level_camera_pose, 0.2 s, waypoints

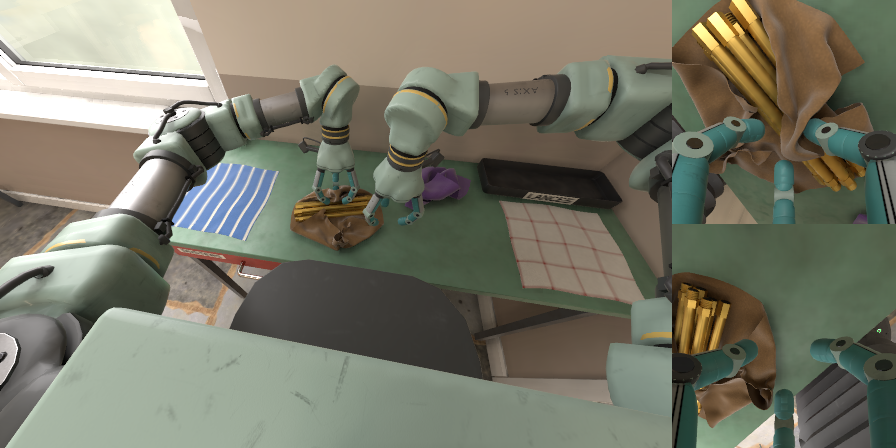R 114 402 296, 0 100 -1, 1 -1 -100, 51, tips 0 -33 147, 29 16 146, -29 17 147. L 0 449 389, 0 97 -25, -1 25 97, 38, tips 0 27 147, 23 -14 147, -23 -13 147. Base. Head 10 56. Camera 1247, 0 83 56, 100 0 0
R529600324500600499501499400051t500500500i500500500m500500500 L500612347500597475499525597038t500500500i500500500m500500500 B500500500 E500500

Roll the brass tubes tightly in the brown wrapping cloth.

R532600330500600500501500400051i500500501 L500612346500597475499525597036t500499500i499500500 B500499500
